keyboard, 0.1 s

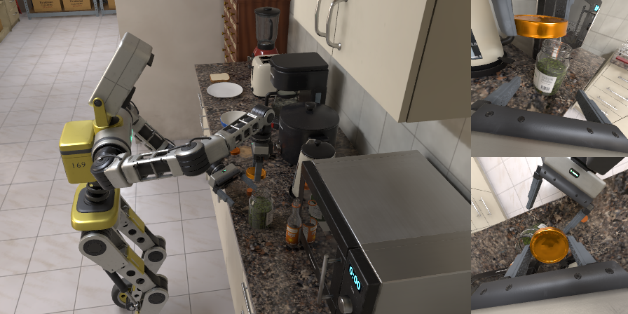R 72 870 1216, -8 99 -13, -4 13 99, 70. L 27 965 1210, 69 32 -65, -69 0 -72, 110. Camera 1042, 0 55 83, 100 0 0

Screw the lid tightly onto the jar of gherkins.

R> d4 r3 s15 i2 q3 l1 x10
